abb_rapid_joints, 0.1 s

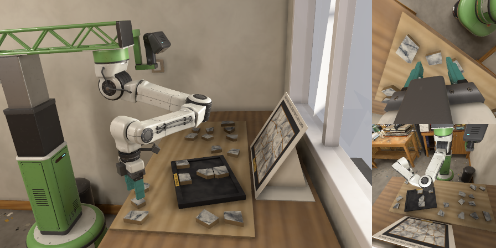R joints 8 76 90 115 -78 -96 15, 486 -348 67, 0 0 -100, -68 73 0, 61. Torso joints 435. Base. Camera 810 -1148 605, -16 92 -35, 99 14 -7
MoveAbsJ [7.6,76.5,90.3,114.7,-77.7,-95.5,15.1], vmax, fine, tool0;
g_MoveTo 60.5;
Set_torso [435.0];
Set_base [0.0,0.0,0.0];

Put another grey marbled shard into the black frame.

MoveAbsJ [7.4,76.2,90.8,115.0,-76.8,-95.1,15.5], vmax, fine, tool0;
Set_base [0.2,-0.1,0.0];
